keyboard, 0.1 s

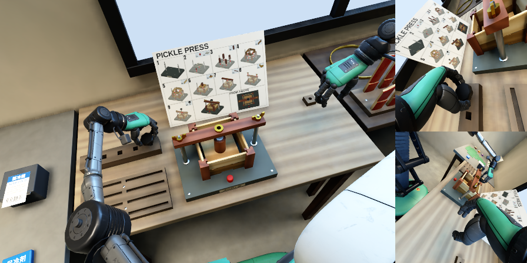R 361 599 527, 0 100 0, -96 0 -28, 44, tips 15 18 124, 23 76 125, 6 77 126, -10 40 66, -21 39 60. L -254 717 503, 0 100 0, -71 0 -70, 44, tips 15 -15 125, 24 -74 126, 6 -74 126, -9 -40 66, -22 -39 59. Base. Camera 796, -8 81 58, 100 10 0

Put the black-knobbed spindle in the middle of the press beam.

R> x1 L> r2 x16 thumb 0 -2 0 middle 0 2 0
